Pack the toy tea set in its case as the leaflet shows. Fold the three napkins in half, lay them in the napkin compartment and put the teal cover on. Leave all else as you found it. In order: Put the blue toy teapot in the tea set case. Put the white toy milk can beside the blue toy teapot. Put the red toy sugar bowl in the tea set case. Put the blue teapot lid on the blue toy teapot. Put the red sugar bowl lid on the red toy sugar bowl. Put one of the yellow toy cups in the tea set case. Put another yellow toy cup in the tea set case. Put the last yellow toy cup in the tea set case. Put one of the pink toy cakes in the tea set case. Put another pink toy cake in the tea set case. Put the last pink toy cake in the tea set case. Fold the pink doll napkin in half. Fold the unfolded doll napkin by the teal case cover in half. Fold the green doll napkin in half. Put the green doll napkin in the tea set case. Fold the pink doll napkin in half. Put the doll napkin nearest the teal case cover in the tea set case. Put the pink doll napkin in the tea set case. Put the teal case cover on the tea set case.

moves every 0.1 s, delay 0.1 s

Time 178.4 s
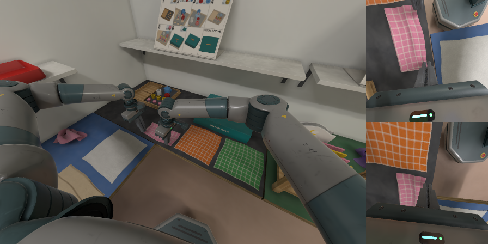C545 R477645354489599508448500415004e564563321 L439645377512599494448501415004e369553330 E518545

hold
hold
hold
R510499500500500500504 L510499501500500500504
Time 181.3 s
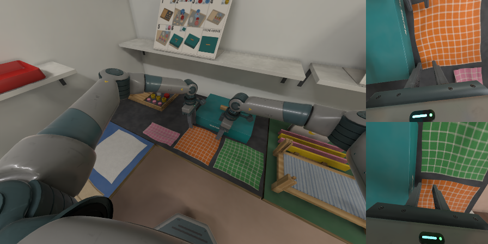C545 R555648367488599507448500415036e619562301 L517648390511599493448500415036e435557360 E518545

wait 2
R499499499 L499499499
R498499499
hold
L499499499
hold
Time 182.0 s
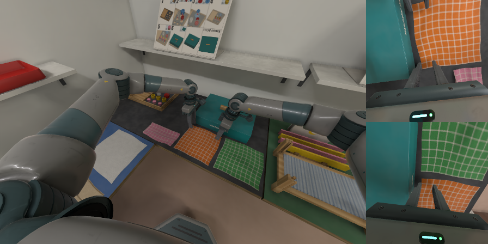C545 R554648367488599507448500415036e619562301 L517648390511599493448500415036e435557360 E518545

hold
R501501499e498498502 L500500499
R501503499e498501501 L500502499
R501505499e498503501 L500505499
R500507498 L500507499
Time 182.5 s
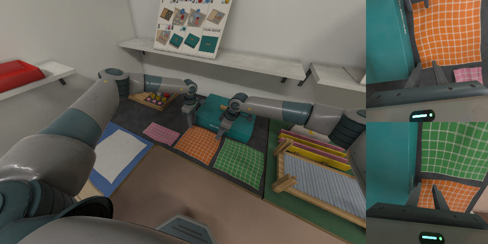C545 R555648367488599507448500415036e619561301 L516648390511599492448499415036e434557360 E518545

R501509498 L500510499
R501508499 L501509500
R501507499 L501507499
R501505499 L500505499
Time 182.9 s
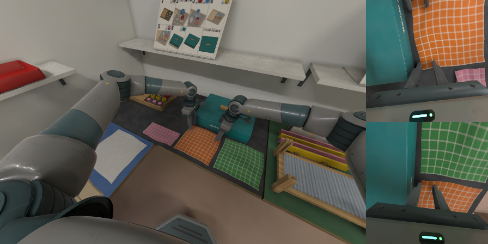C545 R555651367488599507448500415036e619563301 L516652390511599492448499415036e435559360 E518545

hold
R500502498500500500497 L500502499500500499500
hold
hold
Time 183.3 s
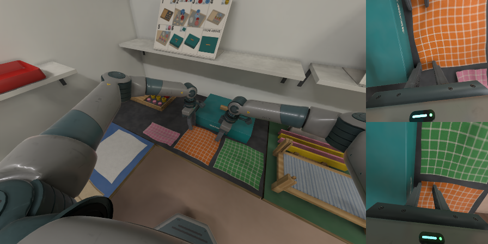C545 R555652367488599507448500415034e619564301 L517653391512599493448500415036e435560360 E518545

hold
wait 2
R500502498500500500497 L499501498500500500495
R499502497500500500492 L498501497500500500490
R499502496 L498501496
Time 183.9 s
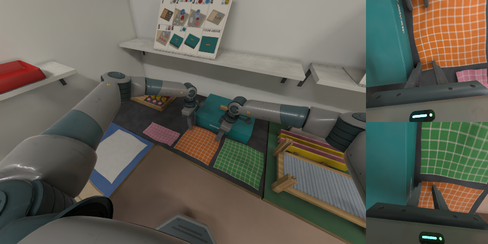C545 R555652367488599508448500415032e619564301 L517653390512599493448500415031e435560360 E518545

R499502495500500500496 L498501496500500500496
R498502495 L498501496
R498502495499500500496 L498501496500500500496
R498502495 L497501495
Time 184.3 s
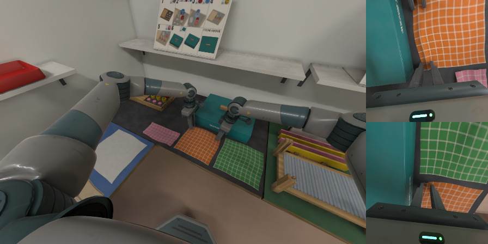C545 R555652366488599508448501414022e619564301 L516653390512599493448500415022e434560360 E518545

R498502495500500500495 L497501496500500500495
R498502494 L497501496
R498502495500500500497 L498501496500500500497
R498502495 L497501495
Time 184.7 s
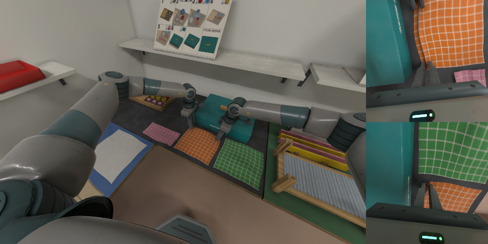C545 R554652365488599508448501414013e620564301 L516653389512599493448501415012e433560360 E518545

R498502495499500500497 L497501496500500501497
R497502494 L497501495
R498502495499500501495 L498501496500500500495
R498502494 L497501496499500500500
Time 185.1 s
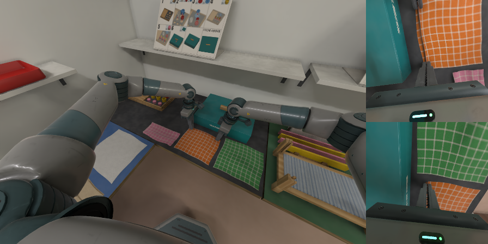C545 R554652364488599508448501414003e620564301 L515653388512599493448501415002e432560360 E518545

R498502495 L497501496
hold
R499502496
hold
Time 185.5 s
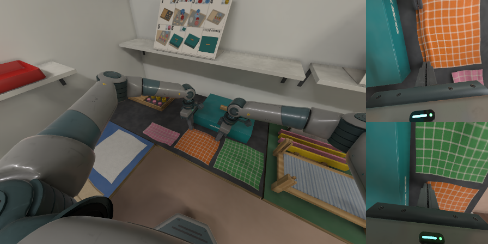C545 R553652364488599508448500414002e620564300 L515653387512599493448500415002e431560360 E518545

hold
hold
R499499496 L498498496
R498494494 L497494495
R496488492 L495488492
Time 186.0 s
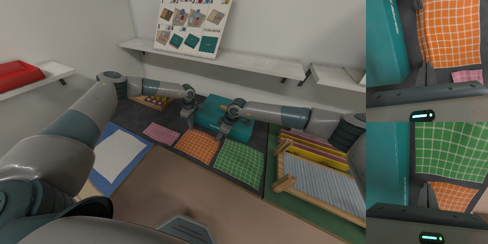C545 R553652363488599507448500414002e620564300 L515653387512599493448500415002e431560360 E518545

R495483490 L494482491e494488500
R494481487 L493480488
R493482486 L492481487
R493482486 L492483486
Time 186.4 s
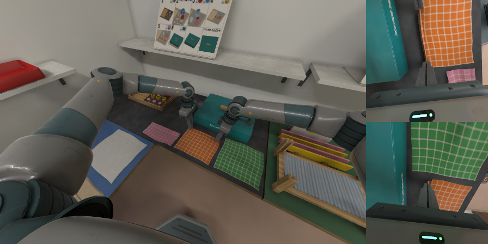C545 R551647360487599507448500414002e621561299 L513647384512599493448500415002e428555359 E518545

R492483485 L492484485
R492484484 L491484485
R491485484 L491484484
R491487483 L490486483
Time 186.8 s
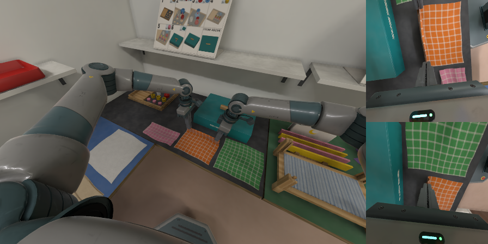C545 R548641355487599507448500414002e622557299 L510641379512599493448500415002e423551359 E518545

R490488482 L490489482
R490493481e499492501 L490494482
R490498481e498496502 L490499482e495500499
R490504481 L490504482e492501498
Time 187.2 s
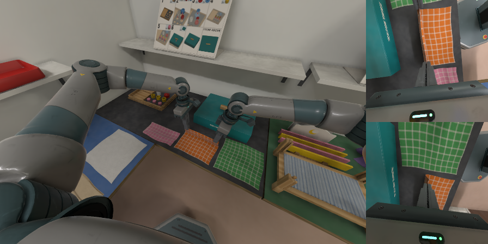C545 R544637349487599507448500414002e623554299 L506637373512599493448500415002e418549358 E518545

R490508481 L489508482
R491511483 L490511482
R491513483 L490512483
R492514484 L491513485
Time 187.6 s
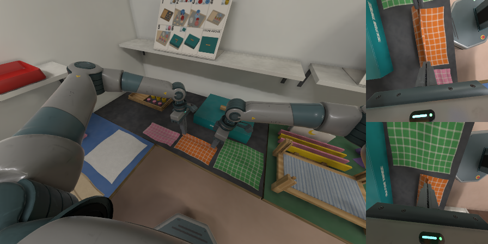C545 R541640343487599507448500414002e623556299 L503641367512599492448500415002e414550357 E518545

R492515484 L492515485
R492516485 L492516485
R493515486 L492515486
R494513488 L493512489
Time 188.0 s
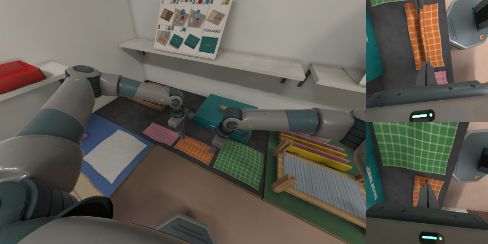C545 R537647337488599507448500414002e621561300 L499647361512599492448500415002e410554356 E518545

R496509490 L495509491
R498505494 L497505494
hold
hold
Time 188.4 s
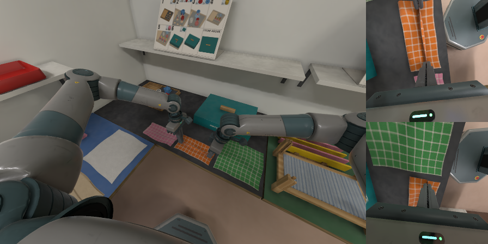C545 R536650335487599507448500414002e621563300 L498650358512599492448500415002e409556355 E518545

hold
R500500498500500499510 L500499499501500500510
R500500497500500499524 L499499498501500500524
R498500496 L498499495
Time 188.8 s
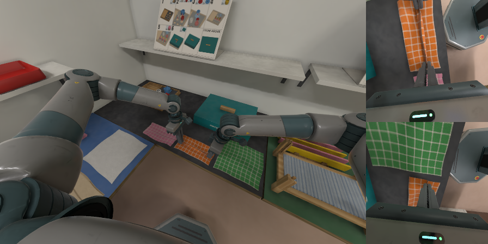C545 R536650335488599507448500414005e621563300 L497651358512599493448500415012e409556355 E518545

R497500494500500500510 L497500493500500500510
R496501492 L497501492
R495501491 L496502491
R495501490 L495501490
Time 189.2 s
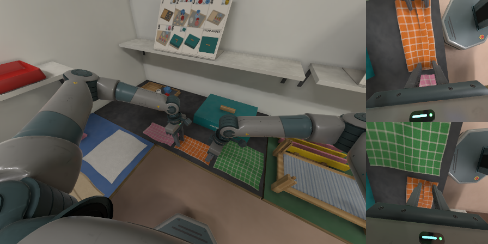C545 R535651333488599507448500414036e620563300 L496651357512599493448500415036e408556355 E518545

R494500489 L494500489e498498499
R494499488 L494499489
R494499488 L494498488
R494499488 L494499488
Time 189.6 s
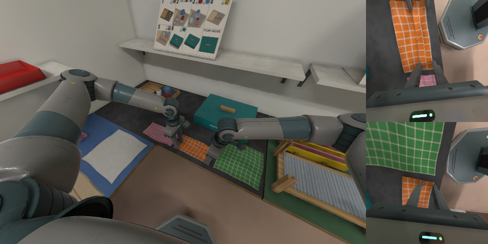C545 R533651330488599507448500414036e619564301 L494651353512599493448500415036e406555354 E518545

R494500488 L494499488
R493500488 L494500488
R494499488 L494499488
R494499489 L494499488
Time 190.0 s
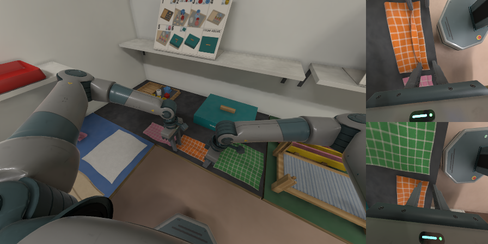C545 R530651326488599507448500414036e618565301 L492651349512599493448500415036e404555353 E518545

R494499488 L494499489
R494499488e496499503 L494499488
R494498488 L494499488
R495495489 L494495489
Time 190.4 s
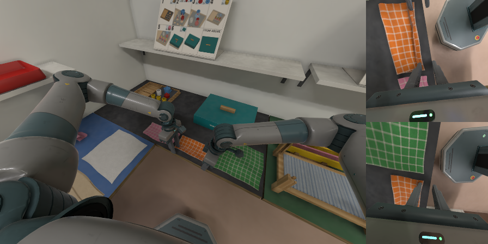C545 R528651322488599507448500414036e617566302 L490651346512599493448500415036e401556352 E518545

R495491490 L495491491
R496482493 L496482493
R497477494 L498477494
R499481496 L499481496
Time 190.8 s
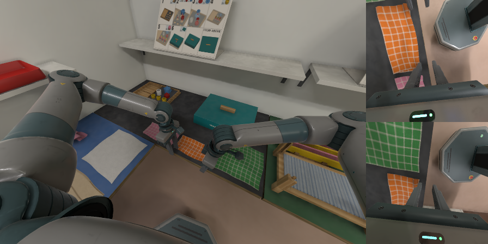C545 R526648319488599507448500414036e616564303 L488648343512599493448500415036e399554351 E518545

hold
L500497498
hold
hold
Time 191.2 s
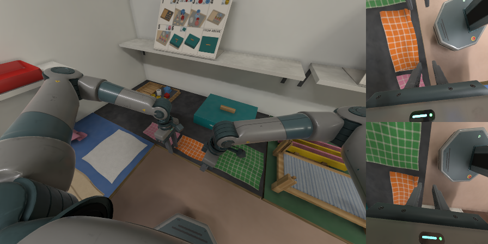C545 R526643318488599507448500414036e616561304 L487644342512599493448500415036e398552351 E518545

hold
hold
L501499499
R501500499
hold
L501499499
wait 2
R510499501 L511499501e514496506
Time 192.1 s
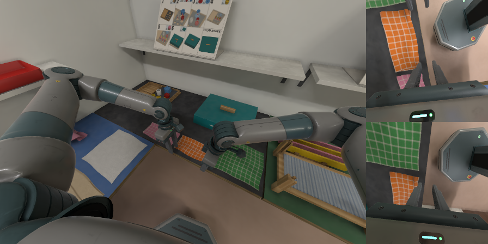C545 R526643318488599507448500414036e616561303 L488643342512599493448500415036e398552351 E518545

R522499504 L522499504
R538499509500500499500 L538499508500500500500
R549499512499500498500 L550498511499500499500
R555498513e535488471 L556498512
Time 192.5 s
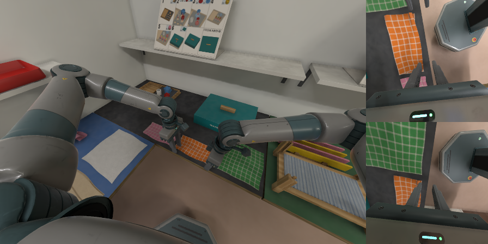C545 R533643320488599507448500414036e622560300 L494643343512599493448500415036e406551354 E518545

R557498513499500498500 L557498513
R557498513499500498500 L557498512500500498500
R556499513499500497500 L557499512
R556499514 L557499513500500498500
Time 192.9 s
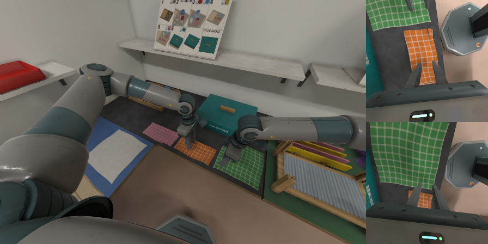C545 R552643324491599505449500414036e634557288 L514644348513599491448499415036e424553359 E518545

R556499514499500498500 L557498513500500498500
R557499514499500498500e521493474 L557499513500499498500e552506502
R556498514499500497500 L557498513500499498500e552503500
R556498514 L556498513500500498500
